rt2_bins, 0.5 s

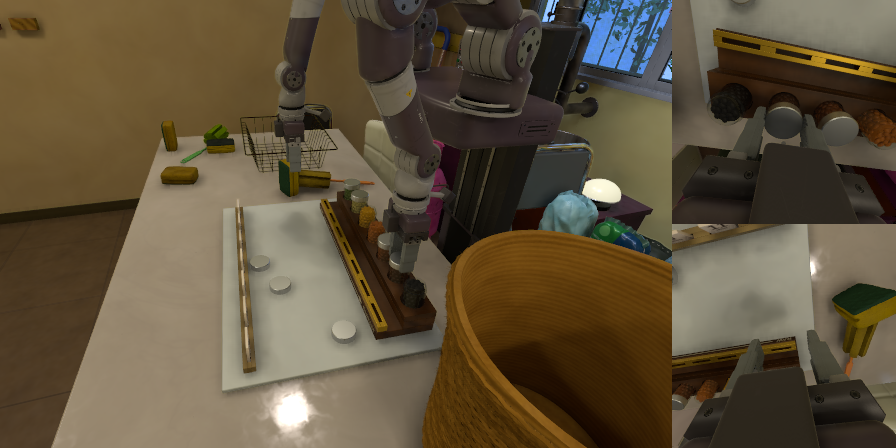R 382 -140 173, 0 0 -100, 0 -100 0, 59. L 216 249 111, 0 0 -100, 0 -100 0, 47. Base. Camera 512 809 582, -22 -81 -54, -97 24 3

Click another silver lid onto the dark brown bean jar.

0 128 128 128 128 128 128 95 128 127 119 128 128 128 152 128 128 128
